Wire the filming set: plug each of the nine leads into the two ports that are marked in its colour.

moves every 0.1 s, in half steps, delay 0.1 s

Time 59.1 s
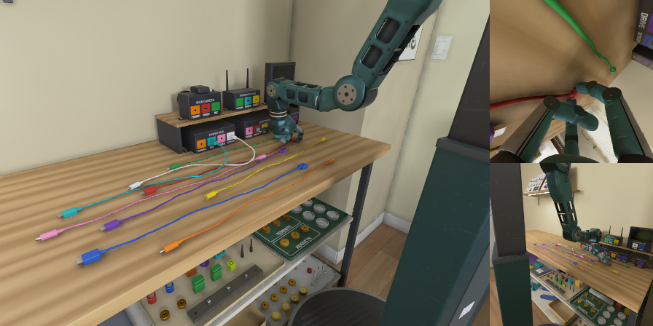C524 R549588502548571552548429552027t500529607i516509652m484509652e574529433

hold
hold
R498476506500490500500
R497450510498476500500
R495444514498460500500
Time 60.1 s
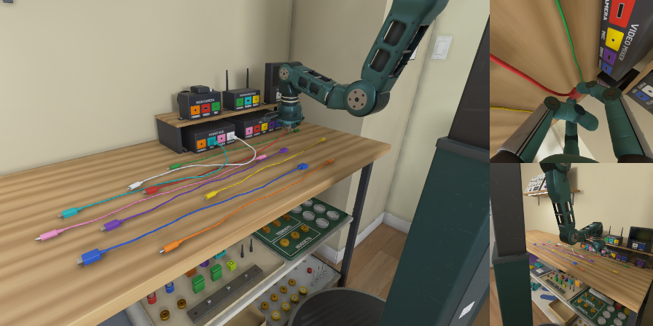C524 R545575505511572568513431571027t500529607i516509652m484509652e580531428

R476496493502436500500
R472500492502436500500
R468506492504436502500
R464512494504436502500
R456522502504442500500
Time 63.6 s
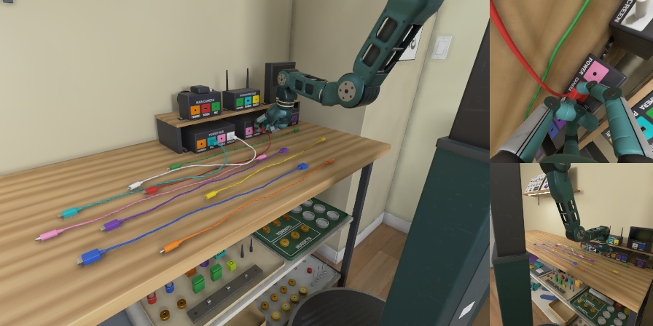C524 R520581513451570553453428551027t500529607i516509651m485509651e577528437

Ri511506500m490506500
Ri509505498m490506498
Ri509505498m491505498
R498502502i506504500m494504500
Ri500500502m500500502
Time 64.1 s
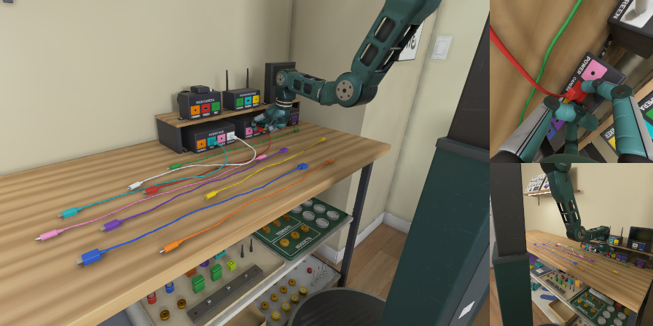C524 R519581514451569553453428551040t500529607i524514649m476514649e576528438

Ri498499503m502499503
Ri496498502
Rm502499501
hold
hold
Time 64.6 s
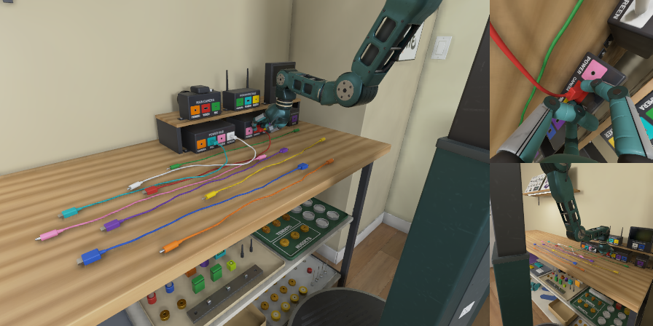C524 R519581514451569553453428551038t500529607i522513652m477513652e576528438

hold
R519486485500502500500
R539468472500508500500
R559450475502524502500
R571440486502540502500
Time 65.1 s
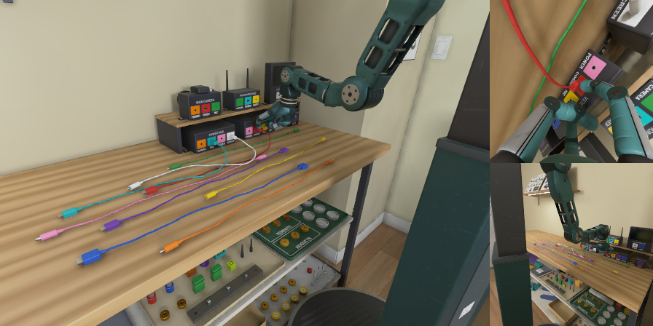C524 R524577511453569555456428553037t500529607i522513652m478513652e579530435

R570446504502552502500
R559458525500558502500
R550472537500562502500
R544484544500562502500
R540496544498560502500
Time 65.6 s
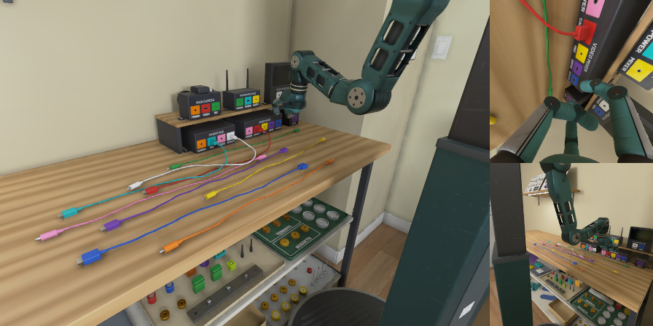C524 R542565515485568572488427567037t500529607i522513652m478513652e582531431

R537502546498560502500
R533512546496560500500
R528524545496560498500
R522540541496556498500
R518554533496548498500
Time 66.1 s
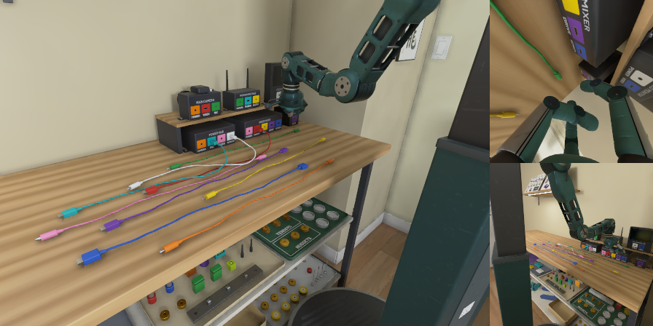C524 R552569528524570567525428565037t500529607i522513652m478513652e576526443

R513554517498530498500
R508548504500514500500
R504532498500506502500
R502516498
hold
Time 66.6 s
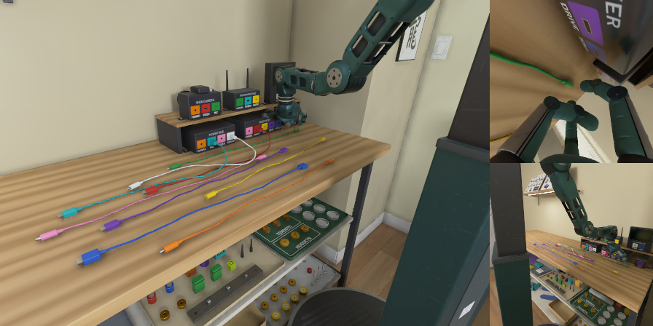C524 R554581531538571560538429559037t500529607i522513652m478513652e573521450

hold
hold
hold
R504512502
R506524506
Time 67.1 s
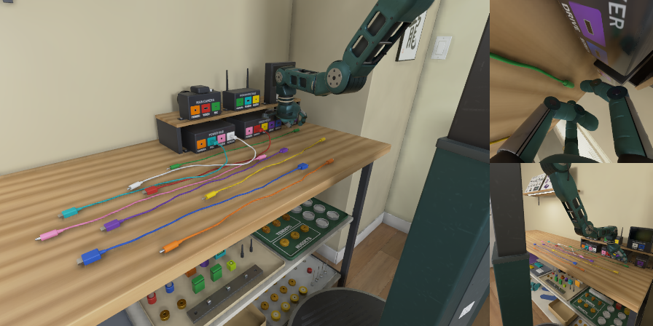C524 R554581531537571560538429560037t500529607i522513652m478513652e573521450

R504530508500500498500
R502528506
R502522502
R502514500
R500506500
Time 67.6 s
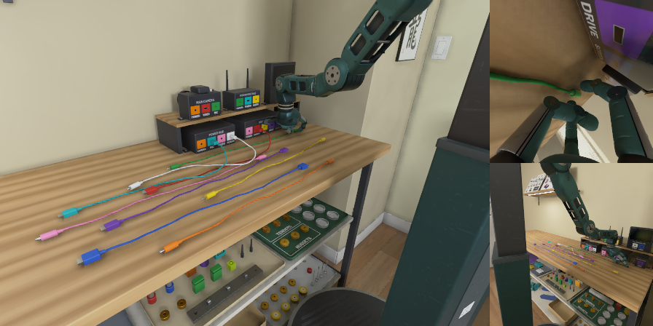C524 R556588532538570560537429560037t500529607i522513652m478513652e572520452

hold
hold
Ri489494500m511494501
Ri484490494m516491495
Ri483490493m517490493
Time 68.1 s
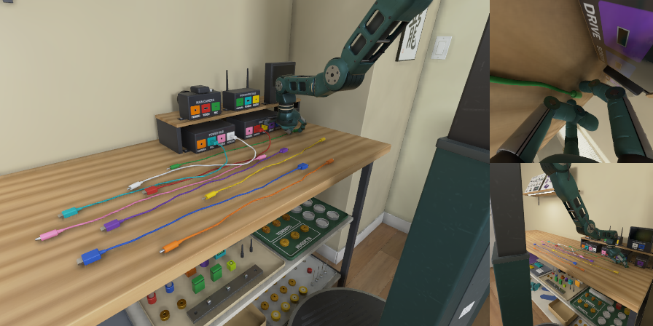C524 R555588532538570560537429560031t500529607i518510653m482510653e572520452

Ri481489488m520489488
Ri481489487m519489487
Ri481489487
Ri481489486
hold
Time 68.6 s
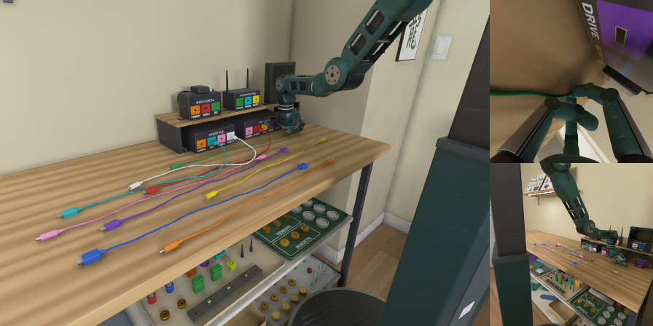C524 R555588532538570560537429560020t500529607i510506649m488507651e572520452

Rt500500499
Rt500500498
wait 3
R500492498e500490500
R500476498e500472500
R500458502e500458502
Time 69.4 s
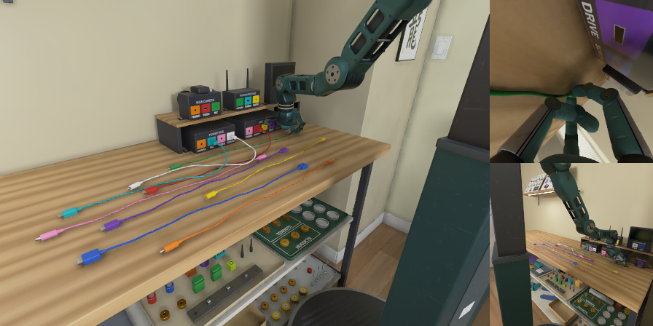C524 R555587532538570560537429560020t500529605i510506649m488507651e572519452

R502452500e502456500
R502456500e500456500
R500470500e500464502
Re500482502
R500498500
